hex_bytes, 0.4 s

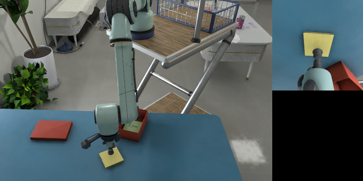R -100 742 585, 0 100 0, -71 0 71, 40. Camera 778, 0 60 80, 100 0 0

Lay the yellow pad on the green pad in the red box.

7F97FF90F800800800FFF
